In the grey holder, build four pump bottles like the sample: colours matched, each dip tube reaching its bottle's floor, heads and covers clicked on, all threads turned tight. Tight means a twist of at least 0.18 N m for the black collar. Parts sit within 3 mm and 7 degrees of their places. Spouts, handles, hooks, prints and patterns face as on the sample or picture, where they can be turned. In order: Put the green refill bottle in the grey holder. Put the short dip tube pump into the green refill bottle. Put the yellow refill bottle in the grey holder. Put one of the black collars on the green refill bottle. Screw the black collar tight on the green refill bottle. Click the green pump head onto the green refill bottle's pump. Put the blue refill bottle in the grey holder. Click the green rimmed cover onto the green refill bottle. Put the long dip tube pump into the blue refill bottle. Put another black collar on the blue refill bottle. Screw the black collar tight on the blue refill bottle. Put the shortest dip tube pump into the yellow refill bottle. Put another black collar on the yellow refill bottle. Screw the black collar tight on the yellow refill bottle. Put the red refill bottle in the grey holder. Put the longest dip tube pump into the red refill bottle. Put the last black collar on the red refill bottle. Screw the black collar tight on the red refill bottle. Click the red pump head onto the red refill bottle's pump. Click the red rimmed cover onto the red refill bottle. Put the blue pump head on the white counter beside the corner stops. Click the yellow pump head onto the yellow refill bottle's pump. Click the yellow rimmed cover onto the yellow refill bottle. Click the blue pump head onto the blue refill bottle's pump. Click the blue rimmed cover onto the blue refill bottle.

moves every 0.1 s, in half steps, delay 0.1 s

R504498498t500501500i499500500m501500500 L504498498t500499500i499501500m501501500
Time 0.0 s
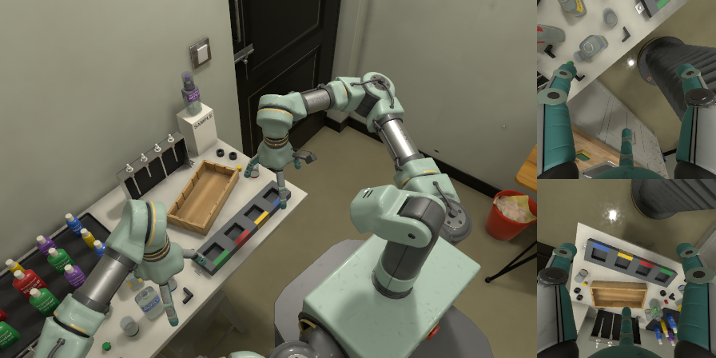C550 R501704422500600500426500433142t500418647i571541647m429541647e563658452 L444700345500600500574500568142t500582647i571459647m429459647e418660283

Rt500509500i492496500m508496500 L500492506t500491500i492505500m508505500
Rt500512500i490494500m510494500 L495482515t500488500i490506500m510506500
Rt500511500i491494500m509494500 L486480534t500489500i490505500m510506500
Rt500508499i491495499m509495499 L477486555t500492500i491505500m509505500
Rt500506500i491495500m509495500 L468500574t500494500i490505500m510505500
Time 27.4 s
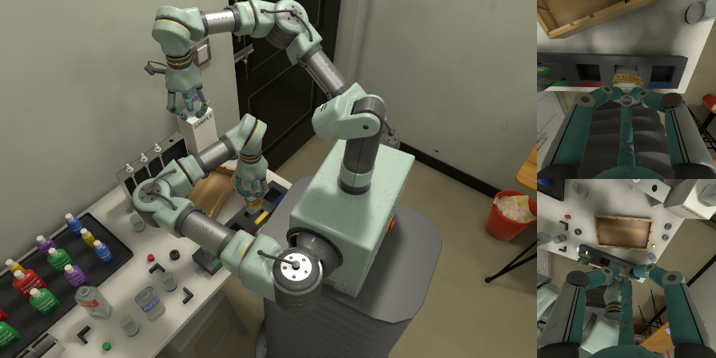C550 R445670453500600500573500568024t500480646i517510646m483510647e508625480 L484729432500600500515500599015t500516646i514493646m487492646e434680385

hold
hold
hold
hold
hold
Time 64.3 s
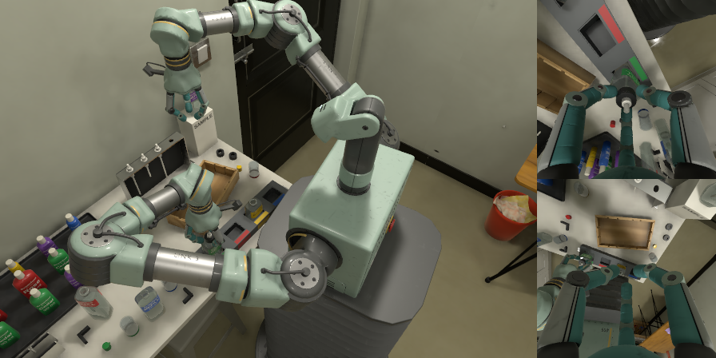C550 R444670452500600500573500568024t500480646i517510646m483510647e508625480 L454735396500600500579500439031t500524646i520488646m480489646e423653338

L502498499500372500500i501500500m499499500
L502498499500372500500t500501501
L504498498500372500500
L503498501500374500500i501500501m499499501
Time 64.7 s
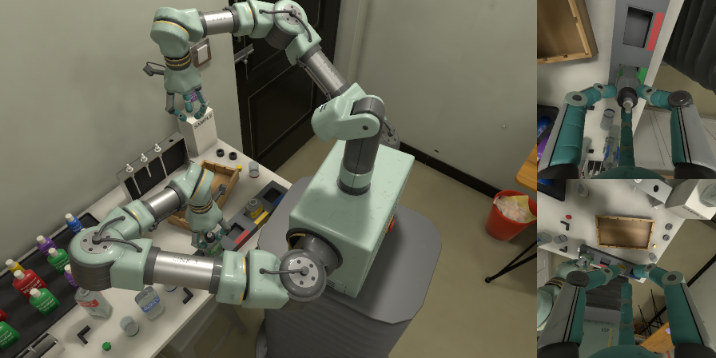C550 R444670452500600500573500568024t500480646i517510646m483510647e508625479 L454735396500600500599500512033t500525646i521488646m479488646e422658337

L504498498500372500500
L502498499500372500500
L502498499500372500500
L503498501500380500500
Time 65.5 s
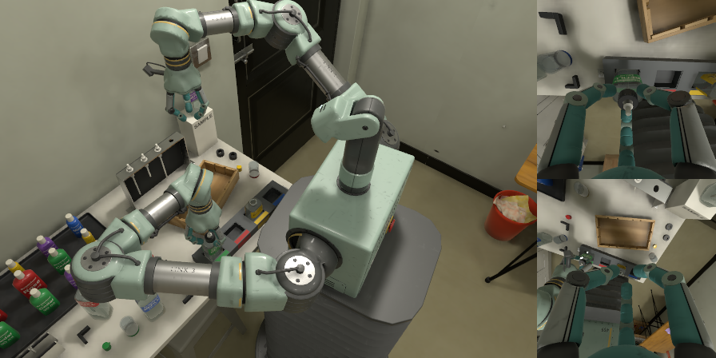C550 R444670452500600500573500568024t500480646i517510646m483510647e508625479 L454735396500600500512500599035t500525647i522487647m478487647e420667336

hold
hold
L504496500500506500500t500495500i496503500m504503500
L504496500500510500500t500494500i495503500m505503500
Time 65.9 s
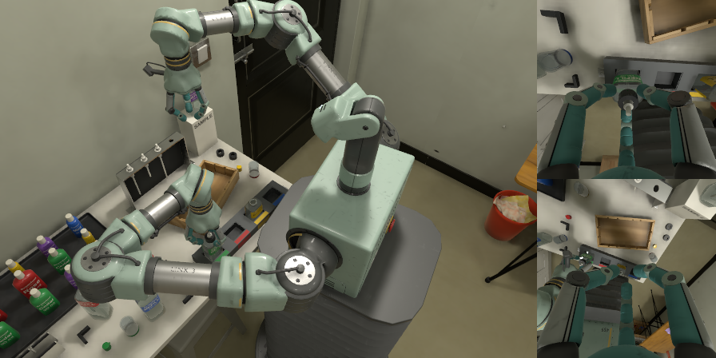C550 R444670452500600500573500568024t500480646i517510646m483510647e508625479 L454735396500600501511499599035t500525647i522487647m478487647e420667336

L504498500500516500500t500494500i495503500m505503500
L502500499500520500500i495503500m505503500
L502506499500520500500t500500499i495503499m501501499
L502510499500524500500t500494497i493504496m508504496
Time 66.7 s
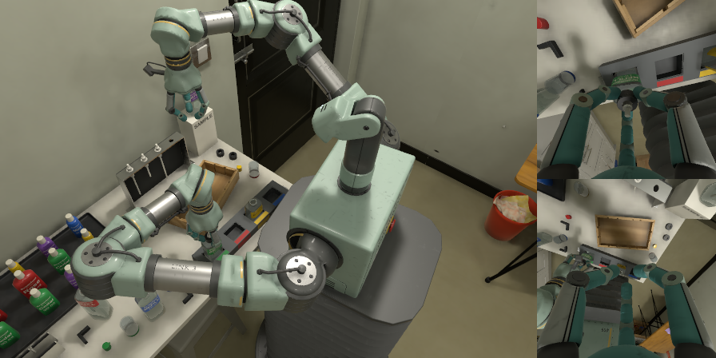C550 R444670452500600500573500568024t500480646i517510646m483510647e508625479 L454736397500600500549500587023t500519646i515491646m480491647e420665337

L501508497500600500500t500477488m533514480
L501506497501596502500m535511479
L501502497501574502500i475519481m537507479
L500498496500552500500i476521481m536504480
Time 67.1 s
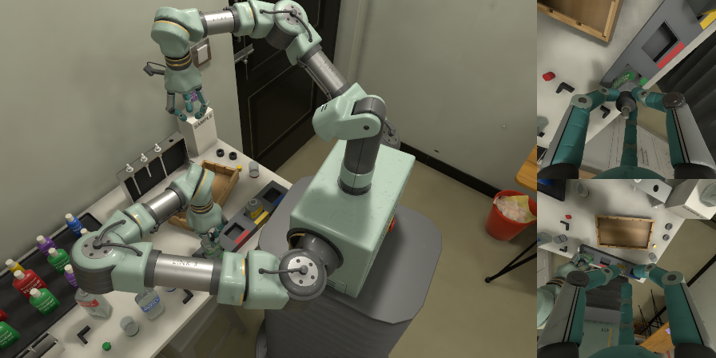C550 R444670452500600500573500568024t500480646i517510646m483510647e508625479 L454736397500600500589500547021t500516645i513488646m479498646e421661337

L500496496500542500500i477522481m536502480
L500496496500546500500
L501496497500548500500i475521481m536503480
L501496497500544500500
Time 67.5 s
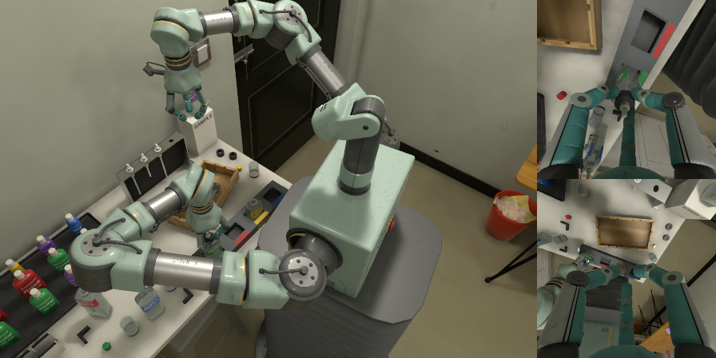C550 R444670452500600500573500568024t500480646i517510646m483510647e508625479 L454735397500600500597500524021t500516645i516490646m481494646e421659337

L502496499500530500500t499480489i471519480
Li469515480m531510481
hold
hold
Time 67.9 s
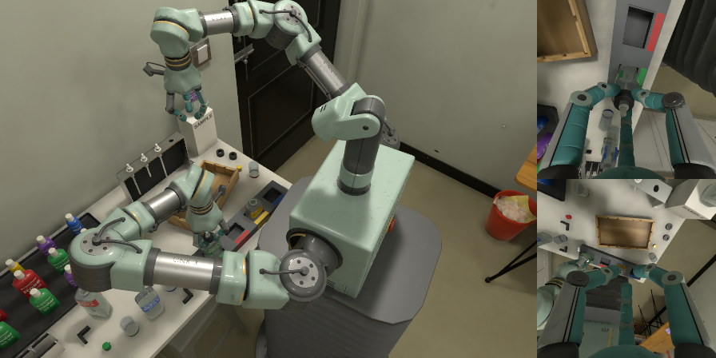C550 R444670452500600500573500568024t500480646i517510646m483510647e508625479 L454735396500600501600500504021t500516645i519493646m484490646e422658337

L500504500500508500500
L500510500500518500500t500481490i468514480m532509480
L500512500498544501500
L500510500498566501500
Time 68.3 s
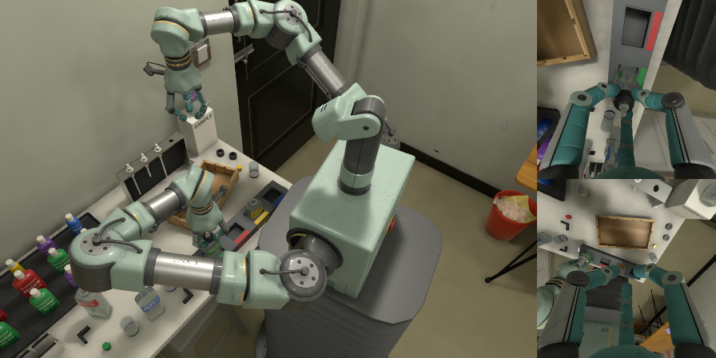C550 R444670452500600500573500568024t500480646i517510646m483510647e508625479 L454736396500600501600500498021t500516645i519493646m484491646e422658337

L500504500498566501500
L500500500500550500500
L499498498500542500500
L499498498500546500500t500482490i467513479
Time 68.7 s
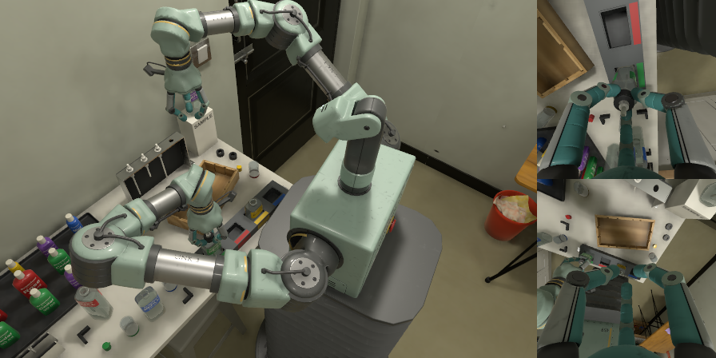C550 R444670452500600500573500568024t500480646i517510646m483510647e508625479 L455736396500600501593500464021t500516645i519493646m484490646e422655338

L500498500500548500500
L502498499498544501500
L502498499498530501500
Lt500483491i467513479
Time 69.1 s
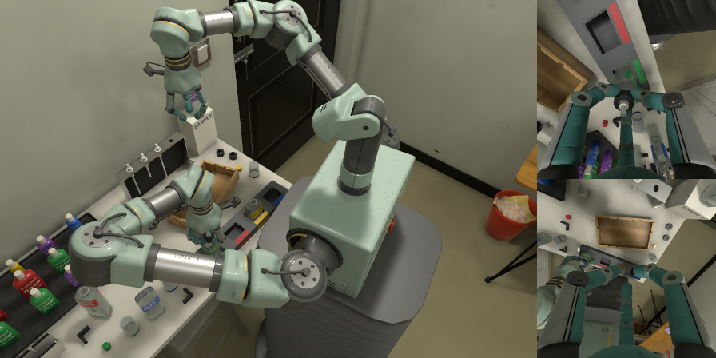C550 R444670452500600500573500568024t500480646i517510646m483510647e508625479 L454736396500600500580500440021t500516645i519492646m484491646e423654338

hold
L500498500500502500500
hold
hold
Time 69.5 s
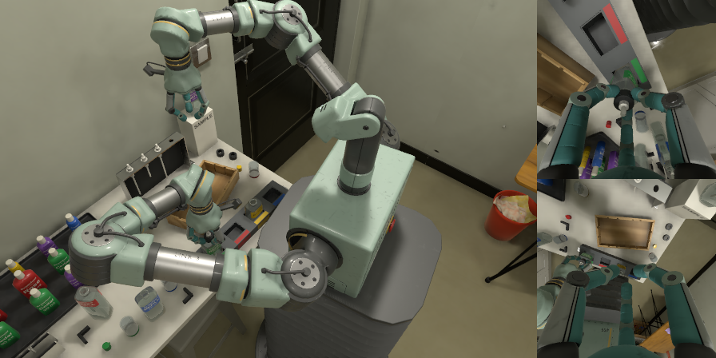C550 R444670452500600500573500568024t500480646i517510646m483510647e508625479 L454735396500600500578500437021t500516645i518491646m483491646e423653338

L502498499498496501500t500487494i474511485m525510486
L502498499498488501500t500496498i490504496m509502496
L502496499498474501500t500501500i501500500m500499500
L502496499500456500500t500502500i502499500m499498500
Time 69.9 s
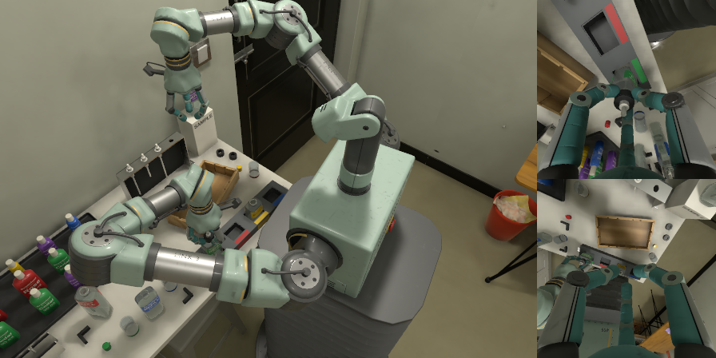C550 R444670452500600500573500568024t500480646i517510646m483510647e508625479 L454735396500600500580500440022t500517646i519491647m482492646e423653338

L502496499500426500500t500503500i502498500m498498500
L502496499500398500500t500504500i502498500m497498500
L502496499500380500500
L502496499500374500500
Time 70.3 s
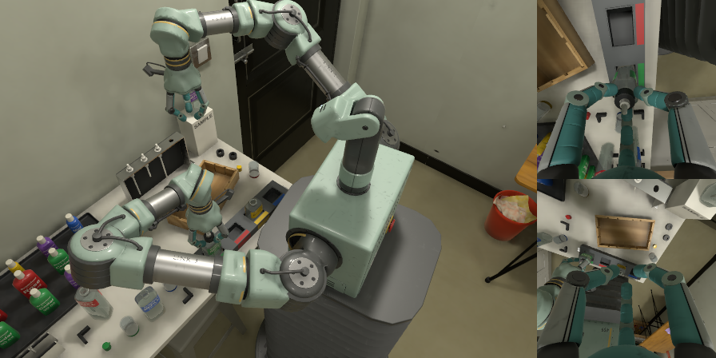C550 R444670452500600500573500568024t500480646i517510646m483510647e508625479 L454735396500600500598500482030t500521646i522489647m480489647e422656337

L504498498500374500500t500501500
L504498500500374500500t500501500i500499500
L504498500500372500500t500502501m500499500
L503498501500372500500
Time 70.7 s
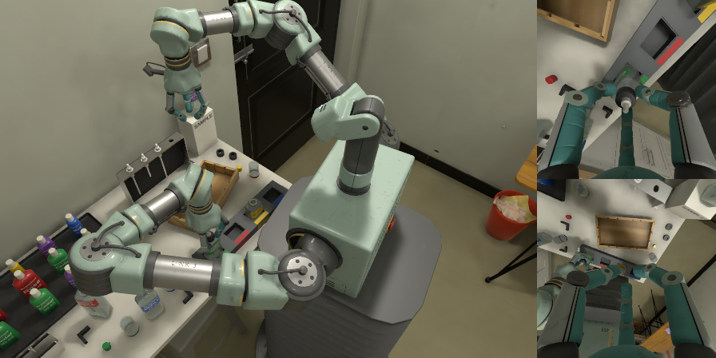C550 R444670452500600500573500568024t500480646i517510646m483510647e508625479 L454735396500600500588500547032t500522646i523489647m479489647e421661336

L502496499500372500500t500502500e497522499
L502498499500372500500t500501500
L502496499500372500500
L504498498500372500500i499499500m499500500
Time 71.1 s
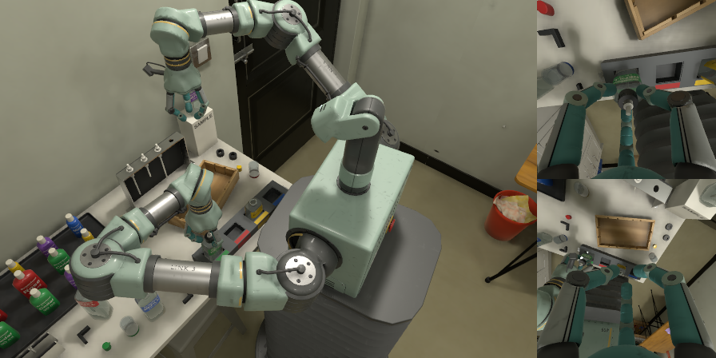C550 R444670452500600500573500568024t500480646i517510646m483510647e508625480 L454735396500600501520499598034t500525646i522488647m479488647e420665336

L502498499500372500500
L504498500500380500500
L503498501500416500500
L504498500500458500500
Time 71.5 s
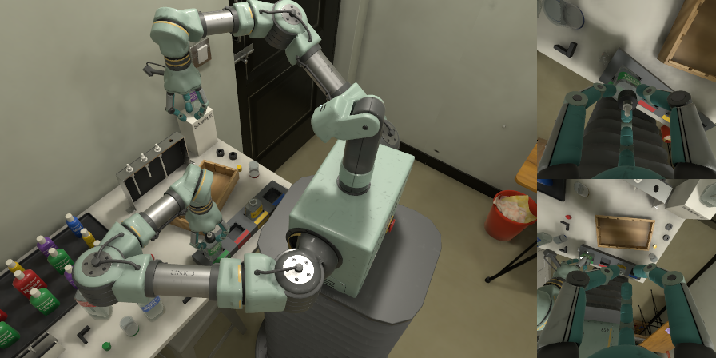C550 R444670452500600500573500568024t500480646i517510646m483510647e508625480 L454735396500600501447500585034t500525647i522487647m478488647e420671335

hold
hold
hold
L502498499500506500500t500496500i496503500m504502500
L502498499500510500500t500495500i495503500m505502500
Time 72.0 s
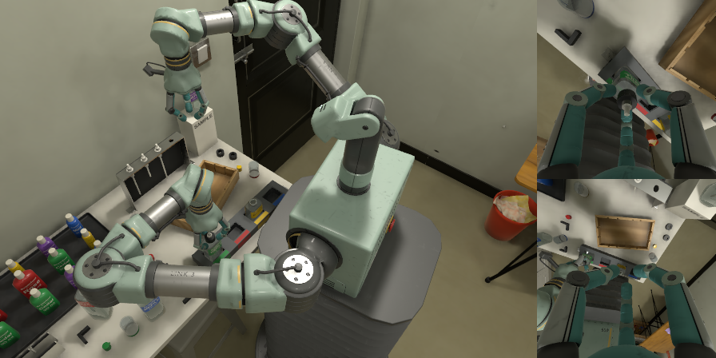C550 R444670452500600500573500568024t500480646i517510646m483510647e508625480 L454735396500600501439500579034t500525647i522487647m478488647e420672336

L502498499500516500500t500495500i495503500m505502500
L503498501500520500500t500495500i495503500m505503500
L503504501500520500500t500499500i495503500m501500500
L503510501500524500500t500492496i489507494m511507494
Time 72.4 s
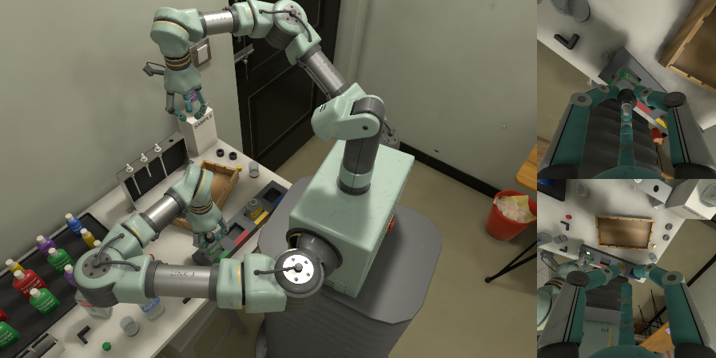C550 R444670452500600500573500568024t500480646i517510646m483510647e508625480 L454735396500600501444500583026t500520647i518490647m481489647e420672335

L502512499498544501500t500483491i479513486m522513486
L502510499501572502500t500476487i472516479m530517479
L502506499501590502500i474516481m530515480
L502504499500598500500m529514481
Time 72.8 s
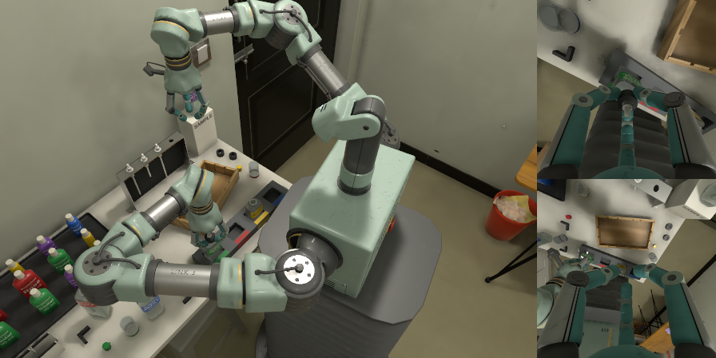C550 R444670452500600500573500568024t500480646i517510646m483510647e508625480 L454736396500600500467500595021t500519646i514491646m482492646e420670336

L502504499498600501500t500478488
L502504499498596501500i475517482
L504500498500574500500
L505496496500552500500i479521483m533509481
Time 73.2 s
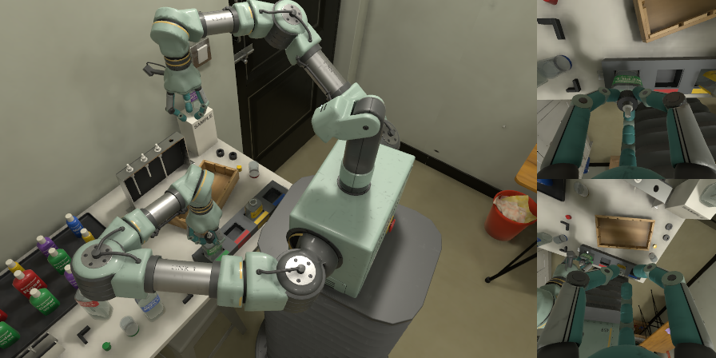C550 R444670452500600500573500568024t500480646i517510646m483510647e508625479 L454736397500600500525500597022t500519646i511488645m479495646e420666336

L505494496500544500500i482524483m535506481
L503492497500546500500i483526483m535504481
L503494497500550500500
L504494498500546500500t499478488i482528482m536502481
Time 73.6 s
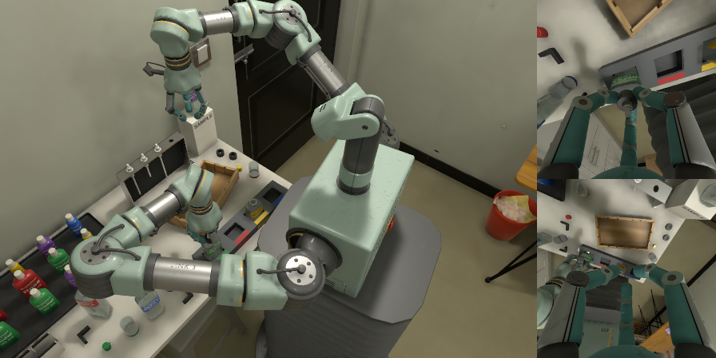C550 R444670452500600500573500568024t500480646i517510646m483510647e508625480 L454736397500600501553499585022t500518646i511486645m480497645e421663336

L504496498498532501500
Lt499478488i484530481m536500481
R504498498 Lt499478488i484532481m536499481
Lt499478488i484533480m535498482
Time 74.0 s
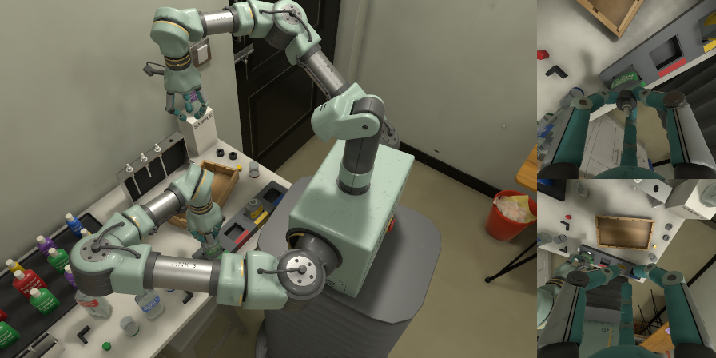C550 R444670452500600500573500568024t500480646i517510646m483510647e508625480 L454735396500600500569500572021t500518646i510485646m481498645e421662337

Lt499478488i483534480m533496483
Lt499483491i485527485m526499487
L499494503t500494497i494508496m508501497
L501488502t500501500i500499500m499501500
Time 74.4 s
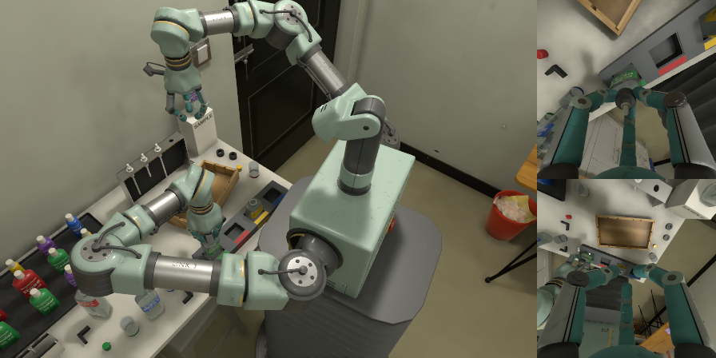C550 R444670452500600500573500568024t500480646i517510646m483510647e508625479 L455735396500600500569500572020t500518646i513485646m484497645e421662337

L501468502t500502500i501499500m498499500
L502446499t500503500i503499500m498498500
L501430497t500504500i504499500m497497500
L496428491500496500500t500507500i510500500m494492501
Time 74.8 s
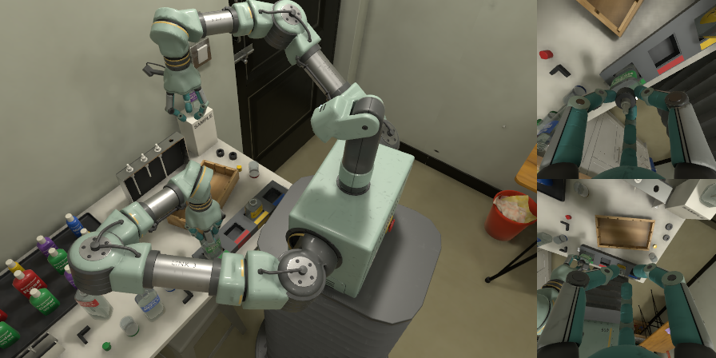C550 R444670452500600500573500568024t500480646i517510646m483510647e508625479 L454731396500600500570500572026t500522646i514483646m481497645e421659336

L477440471500490500500t500505500i509501500m495491501
L454456447500482500500i507502500
L432474424500476500500t500501500i503502500m498495500
L418484411500468500500m499497500
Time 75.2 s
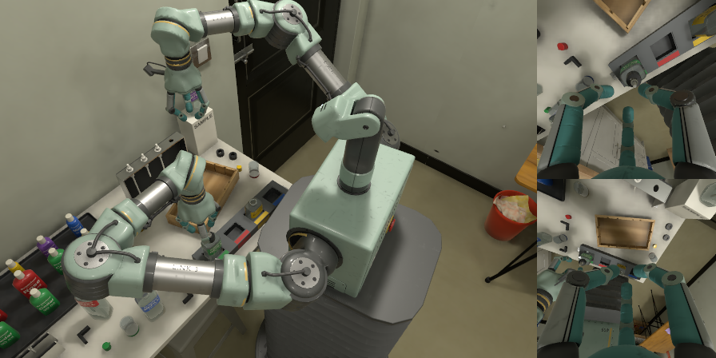C550 R444670452500600500573500568024t500480646i517510646m483510647e508625480 L451721392500600500566500575039t500528646i523484646m476489646e423653328

L412494402500462500500i501501500
L412500402500458500500
L415504403500456500500
L416508407498454501500
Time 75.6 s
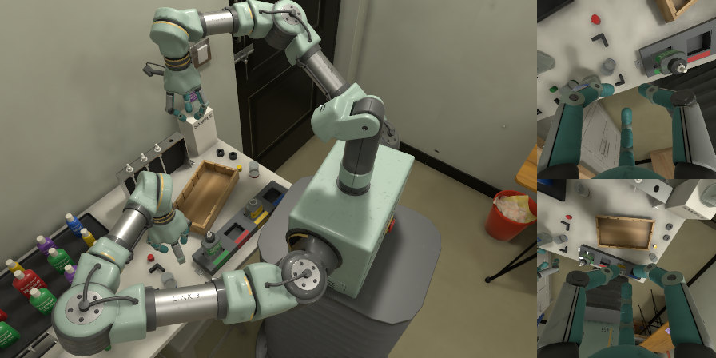C550 R444670451500600500573500568024t500480646i517510646m483510647e508625480 L435719376501600501549499587041t500528646i524485646m475486646e427655306

L417510409499454503500
L418514411499454503500
L418516411499454503500
L417520409498454501500
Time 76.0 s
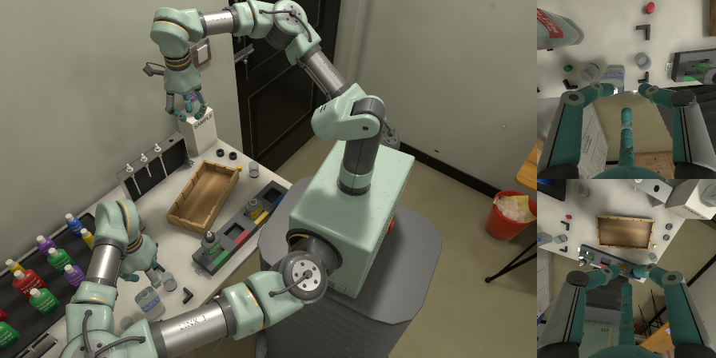C550 R444670452500600500573500568024t500480646i517510646m483510647e508625480 L420721359500600501523499597041t500528646i524485646m475486646e434660290

L416524407498456501500
L416530407498460501500e520522466
L419538410498464501500e514518477
L425544418501468502500
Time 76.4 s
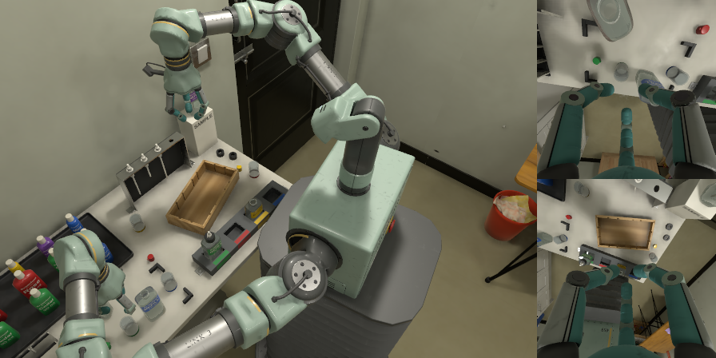C550 R444670452500600500573500568024t500480646i517510646m483510647e508625480 L406725345500600501499499600041t500528646i524485646m475486646e439664281

L444552439501476502500
L464560461499484503500
L486574482498492501500
L496586495
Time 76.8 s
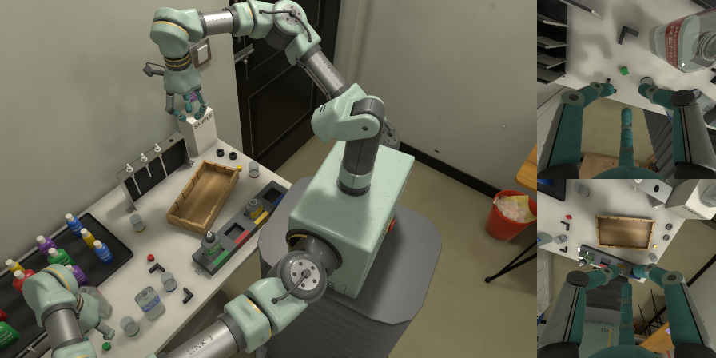C550 R444670451500600500573500568024t500480646i517510646m483510647e508625480 L393735331500600501479499598041t500528646i524485646m475486646e440668278

L503584501
L503568503
L504540500
L504516500
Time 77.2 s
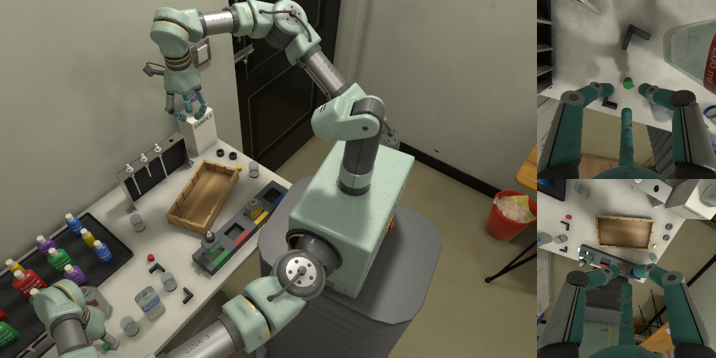C550 R444670452500600500573500568024t500480646i517510646m483510647e508625480 L392750330501600500478500598041t500528646i524485646m475486646e439673280

hold
hold
L503496501
hold
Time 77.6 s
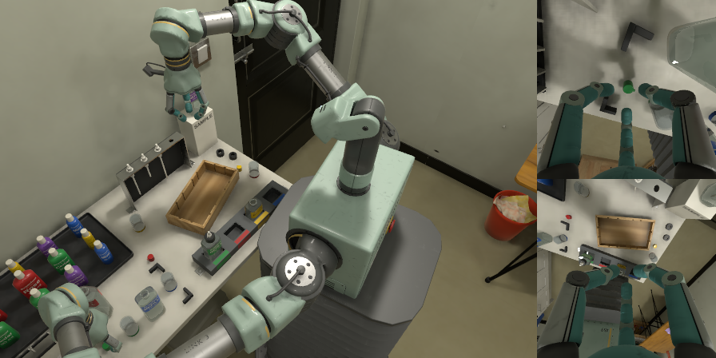C550 R444670452500600500573500568024t500480646i517510646m483510647e508625480 L392753330500600500478500598041t500528646i524485646m475486646e439674280

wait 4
L503494503
hold
hold
hold
L502510504t500497500i497502500m503501500
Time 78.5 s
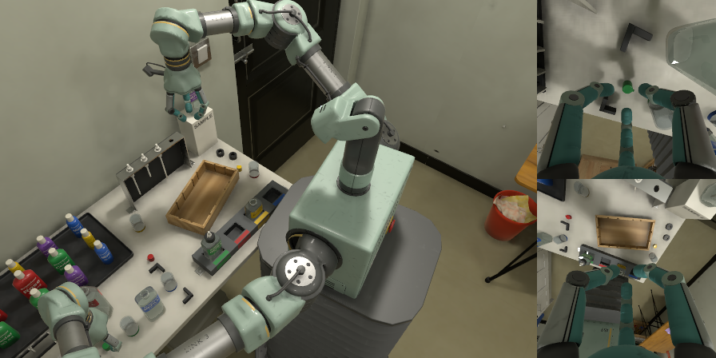C550 R444670452500600500573500568024t500480646i517510646m483510647e508625480 L392752330500600500478500598041t500528646i524485646m475486646e438674280

L502524506t500496500i496503500m503502500
L503534507m503502500
L502532506t500496500i496503500m503502500
L503520503t500496500i496502500m503502500
